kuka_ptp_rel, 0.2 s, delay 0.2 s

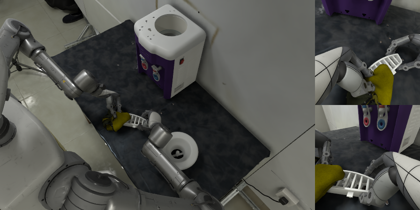R joints 33 48 -77 115 14 -31 86, 481 -27 28, -20 53 -82, 93 36 0, 40, tips 14 21 134, 25 79 136, 7 76 135, -11 72 131. L joints 51 60 -98 128 22 -38 131, 429 86 56, -35 -64 -69, -87 -6 49, 5, tips 15 -32 135, 26 -52 135, 9 -55 137, -11 -43 127. Torso joints 755. Base. Camera 100 -424 1088, 41 32 -85, 64 -77 1

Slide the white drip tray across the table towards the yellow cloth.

R: GRIP(25.3)
L: PTP_REL {A1 1.39, A2 -3.30, A3 0.68, A4 -2.18, A5 2.06, A6 -1.05, A7 0.04}
L: GRIP(0.0)
